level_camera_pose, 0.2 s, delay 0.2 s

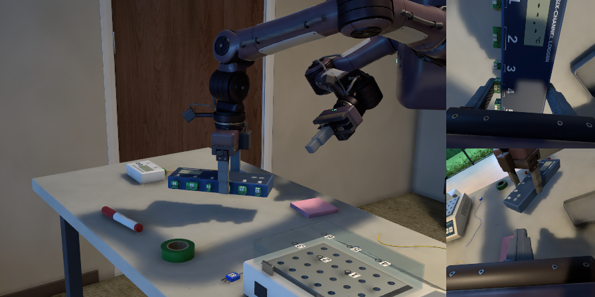R 202 352 1284, -67 50 -54, -46 29 84, 0. L 14 405 1197, 0 100 1, 27 -1 96, 80. Camera 474, 0 27 96, 100 0 0
R550588571433550446454529584000 L503601549500600501527499596080

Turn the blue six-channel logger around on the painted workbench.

R551588571433550446454529584000 L514601545501600500577499564040
